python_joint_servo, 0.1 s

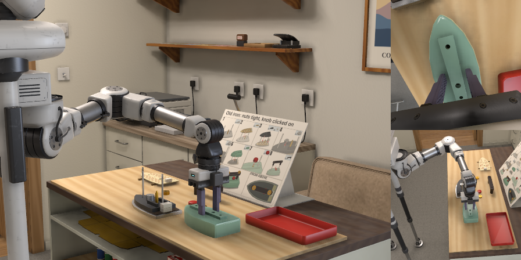R joints -33 99 97 112 84 80 13, 665 -175 62, -1 0 -100, 100 0 -1, 41. Torso joints 652. Base. Camera -355 -1483 580, 59 79 -17, 80 -60 0
arm.servo_j([-0.580, 1.725, 1.695, 1.955, 1.465, 1.396, 0.219])
arm.gripper.move(0.041)
torso.move(0.652)
base.move(0.000, 0.000, 0.000)

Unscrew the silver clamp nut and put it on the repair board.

arm.servo_j([-0.584, 1.741, 1.673, 1.956, 1.442, 1.410, 0.222])
